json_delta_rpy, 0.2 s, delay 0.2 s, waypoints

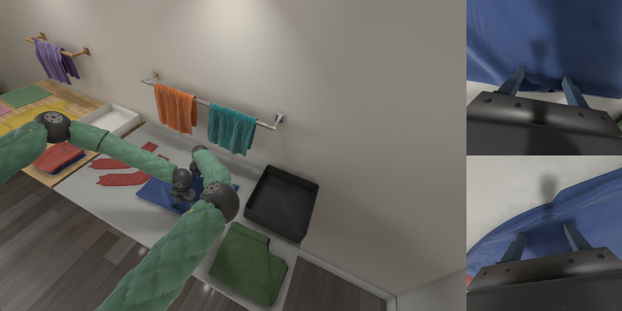R 965 -11 34, 1 0 -100, 9 -100 0, 76. L 789 -24 34, 0 0 -100, 8 -100 0, 76. Base. Camera 312 -444 1011, 66 26 -70, 44 -89 9

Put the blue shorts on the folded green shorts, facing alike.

{"right": {"position": {"x": -0.2, "y": 0.8, "z": -3.1}, "rotation": {"roll": 0.0, "pitch": 0.0, "yaw": 0.3}}, "left": {"position": {"x": -0.3, "y": 0.2, "z": -2.9}}}
